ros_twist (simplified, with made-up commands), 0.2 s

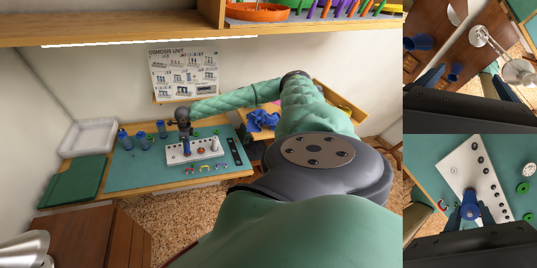R 600 -381 155, 0 0 -100, 68 -73 0, 39. L 471 495 513, 0 0 -100, 0 -100 0, 110. Base. Head -43 46. Camera 119 -54 836, 50 -47 -73, -68 -73 0

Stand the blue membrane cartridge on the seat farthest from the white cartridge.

right_twist: {linear: {x: 0.002, y: -0.002, z: -0.035}, angular: {x: -0.03, y: -0.02, z: -0.64}}
right_gripper: {position: 0.032}
left_twist: {linear: {x: 0.000, y: 0.000, z: 0.000}, angular: {x: 0.00, y: 0.00, z: 0.00}}
left_gripper: {position: 0.110}
cmd_vel: {linear: {x: 0.000, y: 0.000}, angular: {z: 0.00}}
head: {pan: 0.00, tilt: 0.00}
